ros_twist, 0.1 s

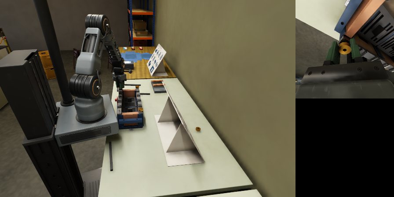R 283 352 144, 1 0 -100, 52 -85 0, 29. Base. Camera 97 -736 682, 31 80 -51, 94 -35 2

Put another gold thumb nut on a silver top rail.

twist: {linear: {x: 0.001, y: 0.001, z: -0.020}, angular: {x: 0.00, y: 0.00, z: 0.00}}
gripper: {position: 0.000}
cmd_vel: {linear: {x: 0.000, y: 0.000}, angular: {z: 0.00}}
